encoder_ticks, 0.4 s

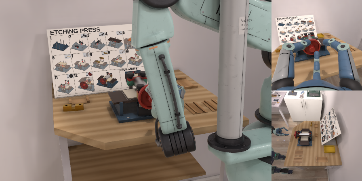R joints -85 58 134 -78 97 -41, 238 234 140, 96 -25 7, -17 -80 -57, 40, tips 0 -28 146, 24 14 147, -24 14 147. Torso joints 308. Base. Camera -558 561 482, 89 -27 -36, -30 -95 -2
1082,2713,3578,1156,3152,1583,40,0,-28,146,24,14,147,-24,14,147,308,0,0,2048

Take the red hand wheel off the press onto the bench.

1137,2786,3609,974,3168,1629,40,0,-28,146,24,14,147,-24,14,147,308,0,0,2048
